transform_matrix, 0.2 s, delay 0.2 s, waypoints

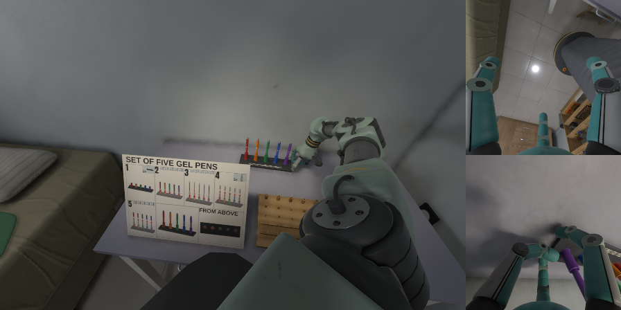R 313 -738 13, 17 11 -98, 83 51 21, 40, tips 0 17 121, 27 14 146, -31 17 147. L 358 267 370, 0 1 -100, 0 -100 -1, 142, tips 0 82 147, 71 -41 147, -71 -41 147. Base. Head -45 42. Camera 82 -61 668, 53 -52 -67, -71 -71 0
right matrix: -0.525 0.833 0.174 0.313 0.851 0.513 0.108 -0.738 0.001 0.205 -0.979 0.013; gripper: 0.040; thumb: 0.000 0.017 0.121; index: 0.027 0.014 0.146; middle: -0.031 0.017 0.147
left matrix: 1.000 -0.005 0.003 0.358 -0.005 -1.000 0.006 0.267 0.003 -0.006 -1.000 0.370; gripper: 0.142; thumb: 0.000 0.082 0.147; index: 0.071 -0.041 0.147; middle: -0.071 -0.041 0.147
base: 0.000 0.000 0.000
head: -0.783 0.734

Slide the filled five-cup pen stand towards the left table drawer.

right matrix: -0.525 0.832 0.177 0.317 0.851 0.513 0.111 -0.735 0.002 0.209 -0.978 0.012; gripper: 0.045; thumb: 0.000 0.017 0.120; index: 0.029 0.024 0.148; middle: -0.029 0.023 0.147
left matrix: 1.000 0.000 0.000 0.359 0.000 -1.000 -0.001 0.268 0.000 0.001 -1.000 0.370
